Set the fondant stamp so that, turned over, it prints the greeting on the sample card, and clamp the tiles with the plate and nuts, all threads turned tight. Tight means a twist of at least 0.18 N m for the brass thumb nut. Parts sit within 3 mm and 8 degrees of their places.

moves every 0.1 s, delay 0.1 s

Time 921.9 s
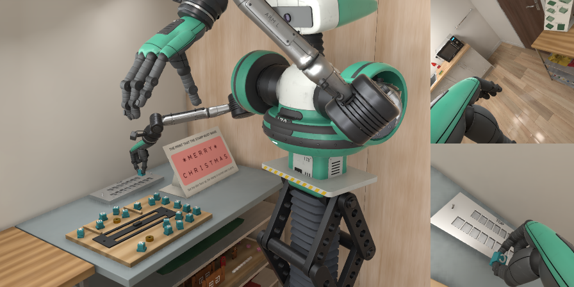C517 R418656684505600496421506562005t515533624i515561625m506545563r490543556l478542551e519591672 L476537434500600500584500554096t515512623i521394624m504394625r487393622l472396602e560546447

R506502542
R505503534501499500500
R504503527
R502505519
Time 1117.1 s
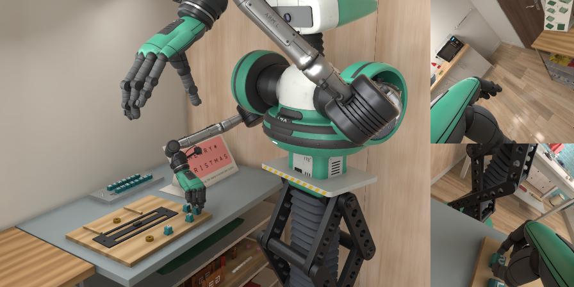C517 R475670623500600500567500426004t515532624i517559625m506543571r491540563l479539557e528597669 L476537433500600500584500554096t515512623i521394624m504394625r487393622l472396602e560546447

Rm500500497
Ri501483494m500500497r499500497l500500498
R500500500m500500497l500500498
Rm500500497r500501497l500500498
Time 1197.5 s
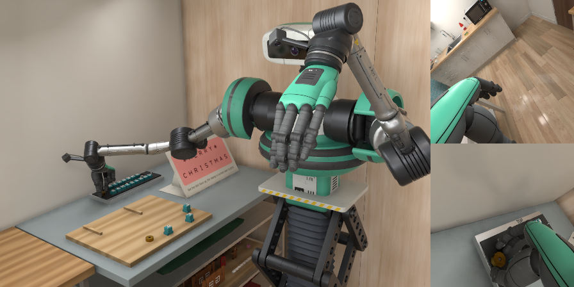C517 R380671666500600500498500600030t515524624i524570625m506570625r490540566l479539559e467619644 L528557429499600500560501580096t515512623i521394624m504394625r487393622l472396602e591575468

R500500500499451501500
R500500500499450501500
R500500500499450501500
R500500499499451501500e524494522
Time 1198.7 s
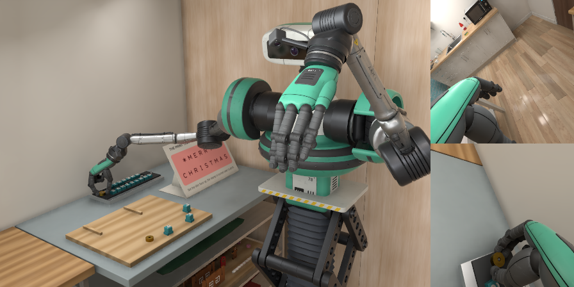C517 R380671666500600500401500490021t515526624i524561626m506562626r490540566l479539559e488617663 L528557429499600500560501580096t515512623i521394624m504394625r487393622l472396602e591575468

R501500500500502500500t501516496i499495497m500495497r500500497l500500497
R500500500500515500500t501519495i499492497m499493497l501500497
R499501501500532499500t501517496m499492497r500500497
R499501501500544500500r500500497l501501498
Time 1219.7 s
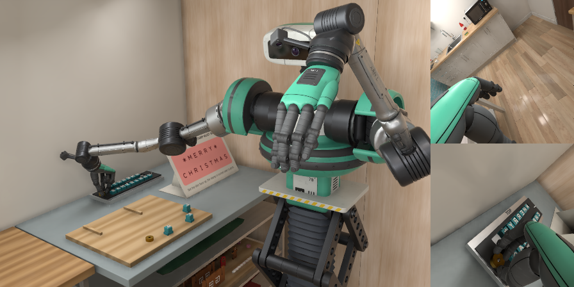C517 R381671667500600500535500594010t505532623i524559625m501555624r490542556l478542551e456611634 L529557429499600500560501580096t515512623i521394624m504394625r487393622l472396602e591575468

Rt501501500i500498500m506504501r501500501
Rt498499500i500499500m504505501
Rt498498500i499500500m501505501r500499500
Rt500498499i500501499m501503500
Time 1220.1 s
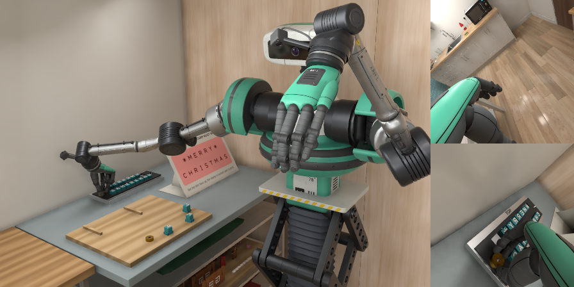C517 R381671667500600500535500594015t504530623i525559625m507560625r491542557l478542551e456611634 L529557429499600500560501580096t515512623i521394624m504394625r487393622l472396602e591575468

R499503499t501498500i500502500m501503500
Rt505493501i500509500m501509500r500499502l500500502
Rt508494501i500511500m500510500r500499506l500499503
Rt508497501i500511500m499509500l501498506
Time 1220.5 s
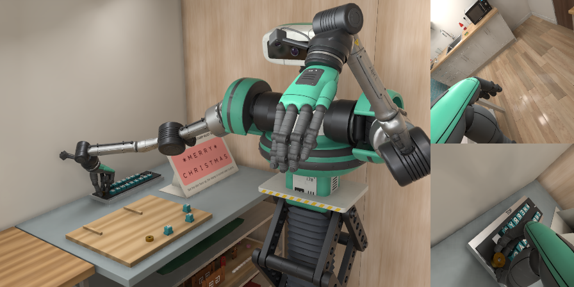C517 R380671667500600500535500594025t507525624i524564625m507566625r491541558l478542552e456611634 L528557429499600500560501580096t515512623i521394624m504394625r487393622l472396602e591575468

Rt506500501i499509501m499506501l500499503
Rt503501500r500500502
R501500500t502501500r500500502l500500502
R502500500
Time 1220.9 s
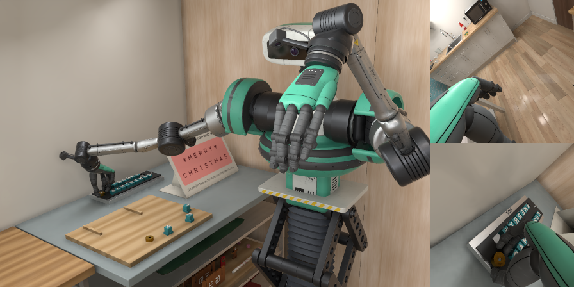C517 R380671667500600500535500594033t514524624i523571625m506572625r491540563l478540556e456611633 L528557429499600500560501580096t515512623i521394624m504394625r487393622l472396602e591575468

Rm500500501r500500502
Ri500500501l500500501
R500500500i500499501m500499501r500500502l500500501
Ri500496500m500498500
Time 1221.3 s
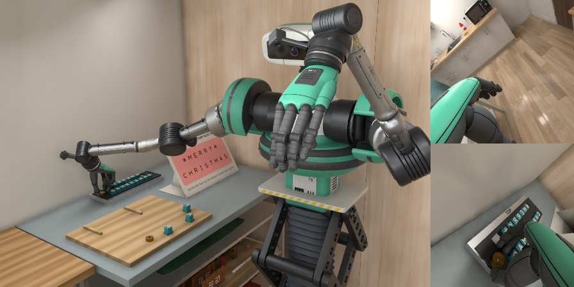C517 R381671667500600500535500594034t515524624i523574626m506572626r491540565l478540558e457612634 L528557429499600500560501580096t515512623i521394624m504394625r487393622l472396602e591575468

Ri500496499m500498500l501499501
R500501500500498500500i500496499
R499501499500487500500i500495499m500498499e513513511
R498501499499473500500i500498500e525524521
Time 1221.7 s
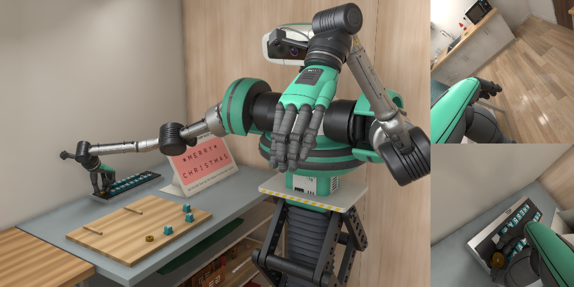C517 R381671667500600500533500594031t515524624i523570625m506570626r491540566l479539559e457612635 L528557429499600500560501580096t515512623i521394624m504394625r487393622l472396602e591575468

R499501501499463500500m500499500
R501501503500457500500e540524533
R503500503500460501500t500504500i500497500m500496500
R502500502500476501500i500496500m500495500
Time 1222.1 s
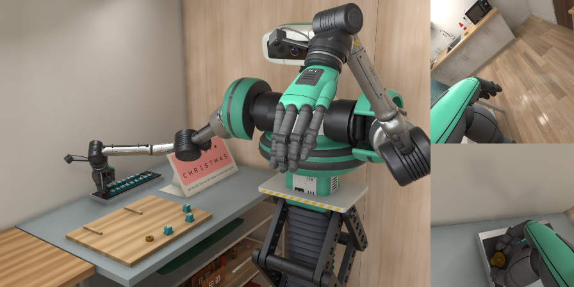C517 R380671666501600500482500598029t515524624i523568625m506569625r491540566l479539559e469621644 L528557429499600500560500580096t515512623i521394624m504394625r487393622l472396602e591575468

Rt500504500i500496500m500495500
Rt500499500i500496500m500495500
Ri500496500m500495500
R500500500500501500500i500496500m500495500
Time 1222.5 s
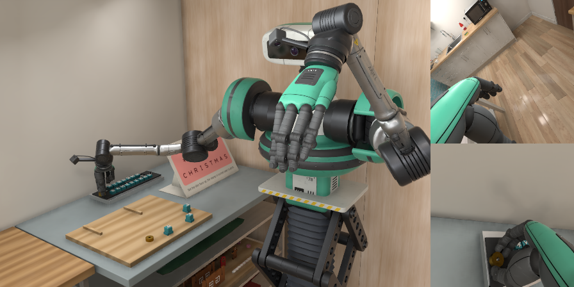C517 R381671667500600500469500595021t514526624i523563625m506562625r491540566l479539559e475623649 L528557429499600500560501580096t515512623i521394624m504394625r487393622l472396602e591575468

Ri500501500m500495500
Rm500497500
R500501500500501500500t501511498i499495499m500496498r499500499
Rt502522494i499488497m500491495r499500497l500500498
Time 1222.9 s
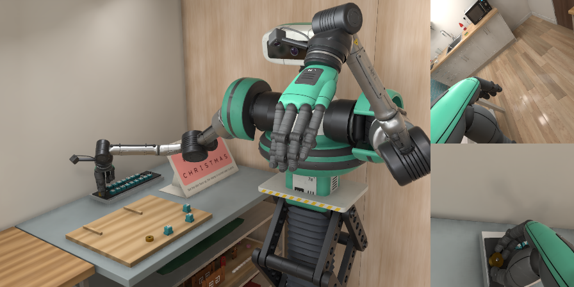C517 R381671667500600500470500596020t515525624i523563625m506558626r491540566l479539559e474623648 L528557429499600500560501580096t515512623i521394624m504394625r487393622l472396602e591575468

R500501499500505500500t503531488i498484494m499486492r500500497
R499502499500516499500r500500497l501500497
R498503499500526499500t504530489i497484494m499485493r500500497
R498503499500530500500r500500497l501501498
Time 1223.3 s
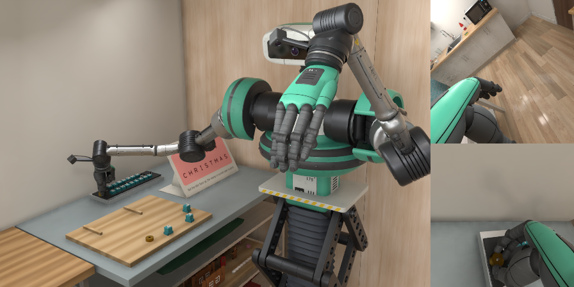C517 R381671667500600500484500599015t512529624i524560625m506558625r490540563l479539556e472623646 L528557429499600500560501580096t515512623i521394624m504394625r487393622l472396602e591575468

R498503499500531500500t508530489r500500497l500500498
R497503499500531500500
R498503499500528500500t513530488i498488495m498483491r500501497l500500498
R499503498499517500500t516530489m498484493l500501498
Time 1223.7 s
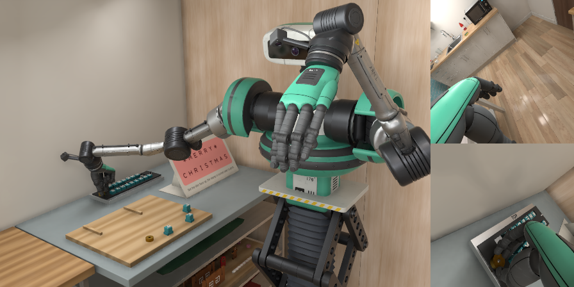C517 R380671667500600500526500597014t505530623i523557624m508559625r490540560l479539554e460616636 L529557429499600500560501580096t515512623i521394624m504394625r487393622l472396602e591575468

Rt519530489i498489496r500501497l500501498
hold
Rt521530489m496483492r500501498l500501499
Rt516527491
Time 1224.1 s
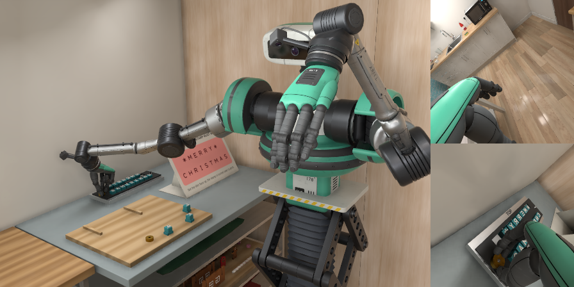C517 R380671667500600500535500594013t505531623i524557625m509560626r490541557l478540552e456612631 L529557429499600500560501580096t515512623i521394624m504394625r487393622l472396602e591575468

Rt509512497i499495498m499492497r500501500
Rt499499500i500499500m503501500r500499501l500499501
Rt499498500i499500500m503502501
Rt500497500i499501500m502503500
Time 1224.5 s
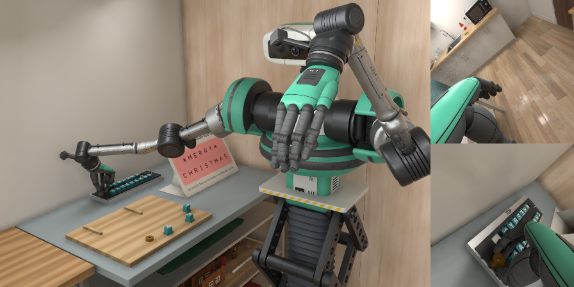C517 R381671667500600500535500594015t504530623i525559625m507560625r490541557l478541552e456612631 L529557429499600500560501580096t515512623i521394624m504394625r487393622l472396602e591575468

Rt501497500i499502499m502503500
R498503499500500500500t501496500i500503499m501504500
Rt505494501i500509500m501509500r500500502l501499503
Rt507497501i500510500m500510500r500499506l501499504
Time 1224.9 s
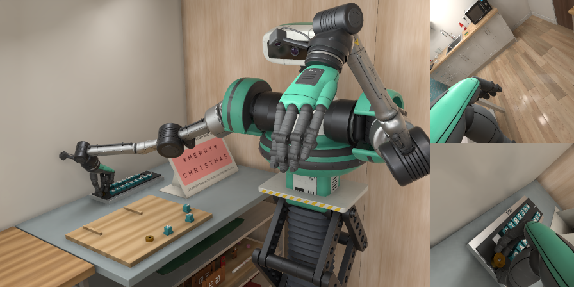C517 R380671667500600500535500594022t505526623i524562624m508564625r490541557l478540552e455612631 L528557429499600500560501580096t515512623i521394624m504394625r487393622l472396602e591575468

Rt507499501i499510501m499509501l500500502
Rt505501501r500500503l500500502
R501501501i500505501m498503501r500500502l500500502
R502500501t502501500i500504501r500500502
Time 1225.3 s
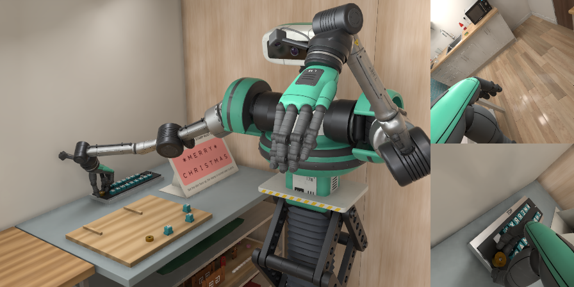C517 R380671667500600500535500594032t513524624i523571625m507572625r491540563l478539556e455612631 L528557429499600500560501580096t515512623i521394624m504394625r487393622l472396602e591575468

R501500500i500502501m499500501l500500502
Rt501500500m499498501r500500502
Ri500499501m500497500l500500502
Rm500496499l501500501
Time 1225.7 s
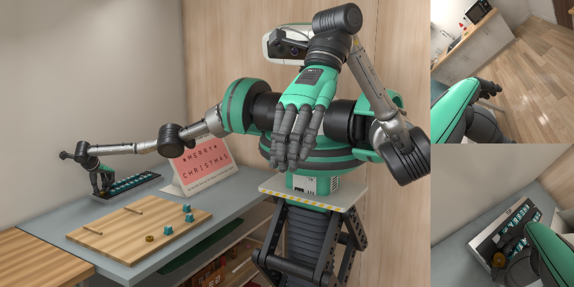C517 R380671667500600500535500594033t515525624i523573626m505572626r491540565l478539558e456612631 L528557429499600500560501580096t515512623i521394624m504394625r487393622l472396602e591575468

Ri501498500
R500497500t500497500i501500500m501501500
R500486500i501500499m501503500
R501475498500498500500i500500499
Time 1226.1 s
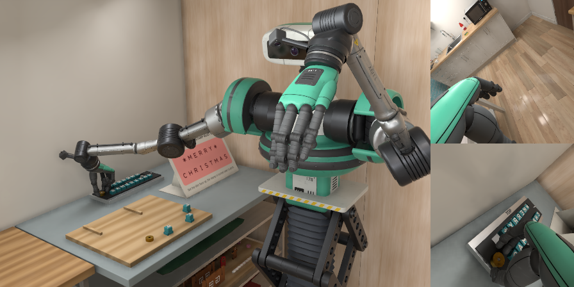C517 R380670667500600500535500594033t515523624i524572626m506570625r491540566l479539559e456612632 L528557429499600500560501580096t515512623i521394624m504394625r487393622l472396602e591575468

R507474489500490500500m500501500
R514481481499482500500
R522490471499475500500
R527496464500471500500e540528526
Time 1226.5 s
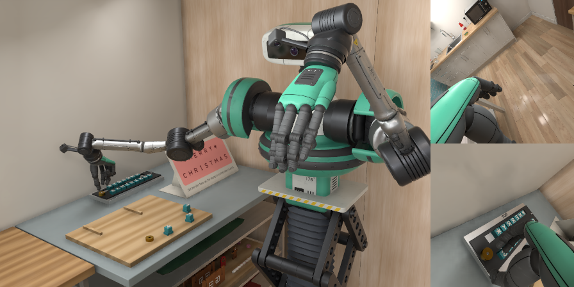C517 R383661661500600500519500598035t515521624i524572625m506572625r491540566l479539559e462618638 L528557429500600500560500580096t515512623i521394624m504394625r487393622l472396602e591575468

R531502459500468500500e542525524
R532505457500468499500e540520520
R531506457499468499500e537516517
R531505456499467499500e534511516
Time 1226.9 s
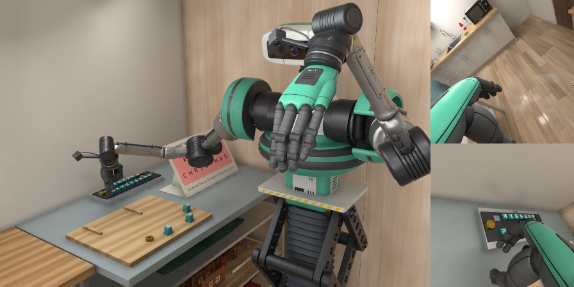C517 R395662644500600501477499597035t515521624i524572625m506572625r491540566l479539559e479628647 L528557429500600500560500580096t515512623i521394624m504394625r487393622l472396602e591575468

R531504456499467499500e532507516
R531503456499467500500e529503515
R530503456499467500500e526500515
R531502456499467500500e523497514
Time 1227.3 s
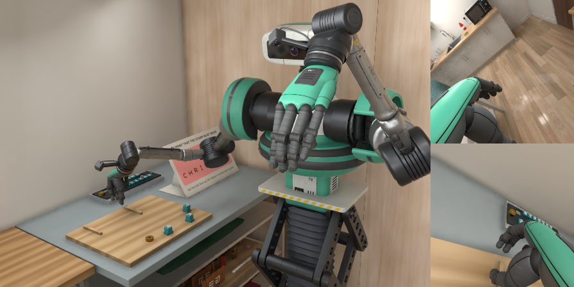C517 R407663627500600500436499577035t515521624i524572625m506572625r491540566l479539559e492631653 L528557429500600500560500580096t515512623i521394624m504394625r487393622l472396602e591575468

R531501456499467500500e520495513
R531501456499467499500e516493513
R531501456499467499500e512492512
R531501456499468500500e508491511
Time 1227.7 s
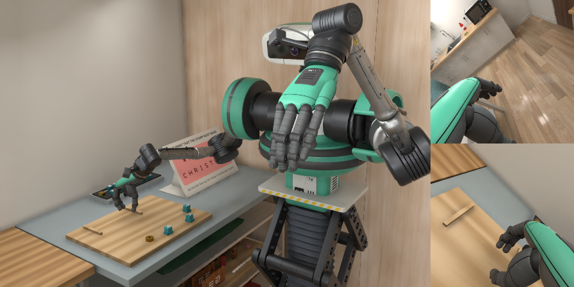C517 R418664609500600501409500542035t515521624i524572625m506572625r491540566l479539559e500629659 L528557429500600500560501580096t515512623i521394624m504394625r487393622l472396602e591575468

R530500456499468500500e505490510
R530500456499468500500e500490509
R528500460499470500500e497490507
R524502465499474500500
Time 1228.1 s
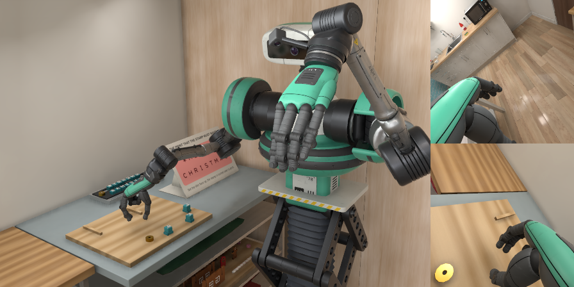C517 R430664591500600501400500499035t515521624i524572625m506572625r491540566l479539559e502625663 L528557429499600500560501580096t515512623i521394624m504394625r487393622l472396602e591575468

R519501472499479499500
R516502477499482499500
R512503482499486500500
R509505487499489500500
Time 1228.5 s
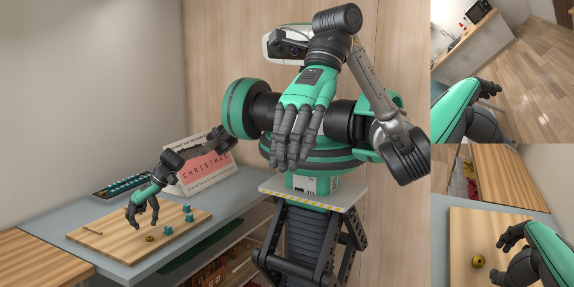C517 R437664581500600500404500471035t515521624i524572625m506572625r491540566l479539559e499622664 L528557429499600500560501580096t515512623i521394624m504394625r487393622l472396602e591575468

R506504492500494500500
R503502497500497500500
hold
hold
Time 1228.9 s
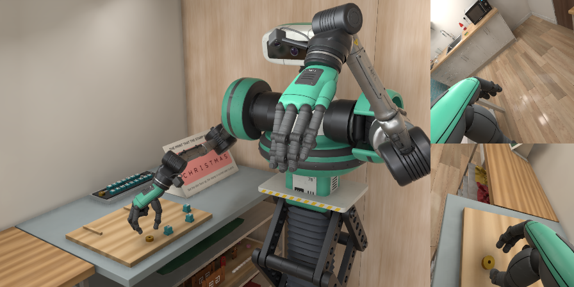C517 R439666578500600500407500464035t515521624i524572625m506572625r491540566l479539559e498622664 L528557429499600500560501580096t515512623i521394624m504394625r487393622l472396602e591575468

R500500500
R501502499
R503508497
R504513496
R503514496e499501499
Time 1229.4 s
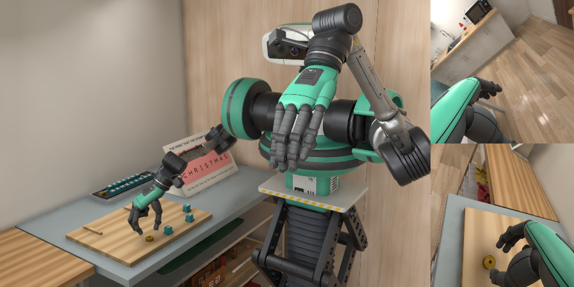C517 R439667577500600500407500464035t515521624i524572625m506572625r491540566l479539559e498622664 L528557429499600500560501580096t515512623i521394624m504394625r487393622l472396602e591575468

R501513498
R500511500
R500508500
R500504500
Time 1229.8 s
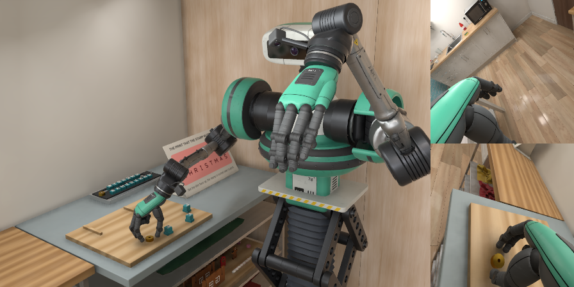C517 R440672576500600500407500464035t515521624i524572625m506572625r491540566l479539559e498623664 L528557429499600500560501580096t515512623i521394624m504394625r487393622l472396602e591575468

hold
Rt501501500
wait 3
R500500501t501501500m500499500
Rt501505500i500496500m500495500
hold
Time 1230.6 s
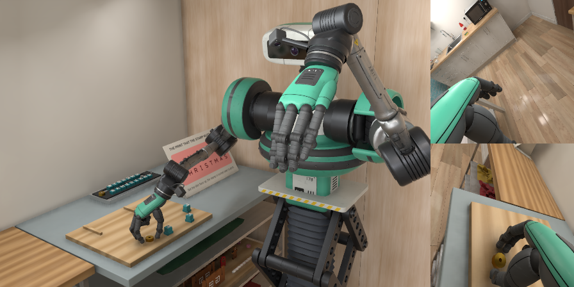C517 R440673576500600500407500464035t515522624i524572625m506571625r491540566l479539559e498623663 L528557429499600500560501580096t515512623i521394624m504394625r487393622l472396602e591575468

Rt500505500i500496500m500495500
R500500500t500504500i500496500m500495500
Rt500504500i500496500m500495500
Rt500505500i500496500m500495500
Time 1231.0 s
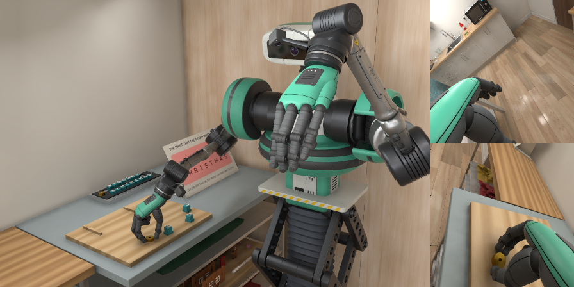C517 R440673576500600500407500464024t515527624i524566625m506565625r491540566l479539559e499623663 L528557429499600500560501580096t515512623i521394624m504394625r487393622l472396602e591575468

Rt500500499i500496500m500500499
Rt500500499i500496500m500501499
Ri500495500
Ri500495500
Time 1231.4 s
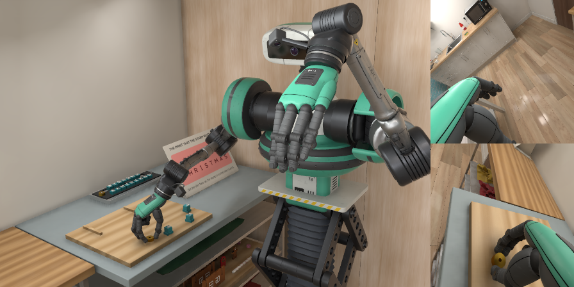C517 R440673576500600500407500464021t515527624i524561625m506565625r491540566l479539559e499623663 L528557429499600500560501580096t515512623i521394624m504394625r487393622l472396602e591575468

Rt500499500i500495500
Rt500503500i499499499
R500500500t501509498i499498498m500497499r499501498l500500499
Rt501515497i499496498m500494498r500500497l500500497
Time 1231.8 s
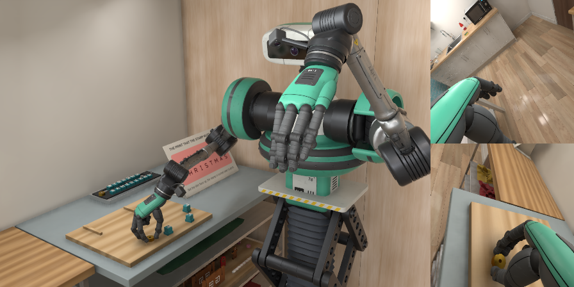C517 R440673576500600500407500464020t515527624i524559625m506564625r491540566l479539559e499623663 L528557429499600500560501580096t515512623i521394624m504394625r487393622l472396602e591575468

Rt501510498m500496499r500500497
Rt500507499r500500497l501500497
Rm499495499r500500497
Rt500509498i499494499r500500497l501501498
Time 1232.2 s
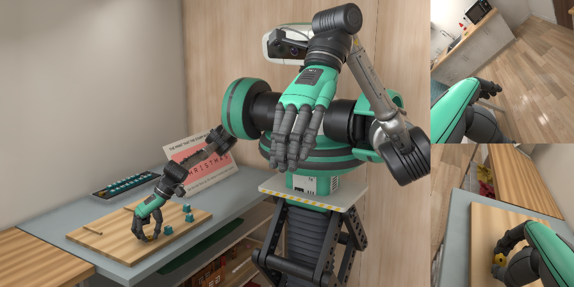C517 R440673576500600500407500464017t515529624i524558625m507564625r490540562l479539556e499623663 L528557429499600500560501580096t515512623i521394624m504394625r487393622l472396602e591575468

Rt501510498m500494499r500500497l500500498
R500497500t501511497m500494498l500500498
R500488500t501512497i499494498r500501497l500500498
R499479504l500501498
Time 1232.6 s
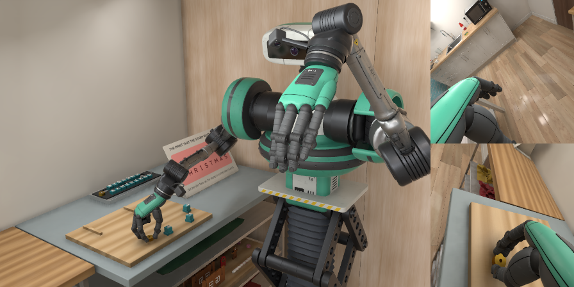C517 R440672576500600500407500464016t515529624i524558625m506563625r491540559l479540553e498623663 L528557429499600500560501580096t515512623i521394624m504394625r487393622l472396602e591575468

R496473515
R492473528i498494498m500494497r499501499l500501499
R487479542500499500500t501513496m500493497l500501499e534491515
R484486551t501514496r499502499e547503507
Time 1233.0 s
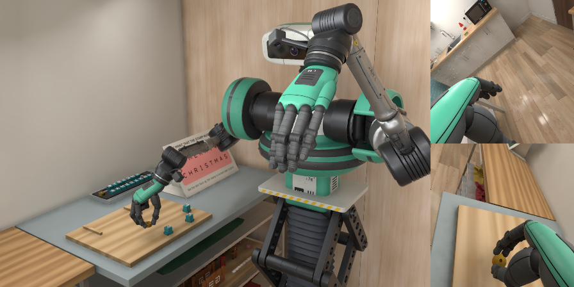C517 R438662584500600500407500463016t515529624i524557625m506563625r490541557l479541551e502620667 L528557429499600500560500580096t515512623i521394624m504394625r487393622l472396602e591575468

R483493557500499500500i499493498e552513497
R483496557e545518490
R483497557500499500500e533514489
R483497556e522511490
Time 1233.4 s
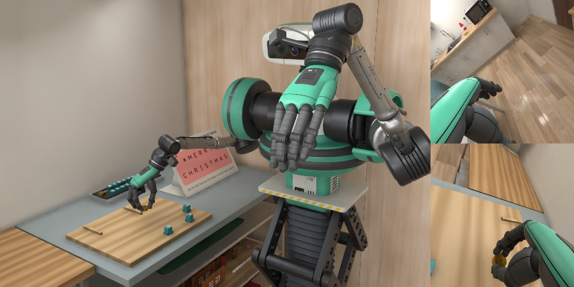C517 R432659606500600499407500462016t515529624i524557626m507563625r490543556l478542551e520623666 L528557429499600500560501580096t515512623i521394624m504394625r487393622l472396602e591575468

R483497557e513502497
R483497557500499500500e506505495
R483497557e500504497
R483497556500499500500e496500500
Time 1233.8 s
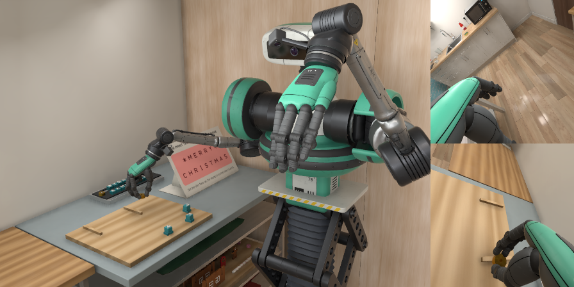C517 R426658629500600499408500461016t515529624i524557626m507563625r490543556l478542551e527625663 L528557429499600500560501580096t515512623i521394624m504394625r487393622l472396602e591575468

R484498557501499500500
R486497558
R488499559
R489499558501499501500
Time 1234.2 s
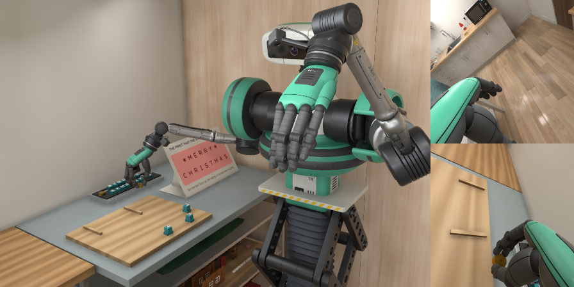C517 R421657652500600499408500460016t515529624i524557626m507563625r490543556l478542551e524624665 L528557429499600500560501580096t515512623i521394624m504394625r487393622l472396602e591575468

R491500558
R493500558500499500500
R496501559
R498501560
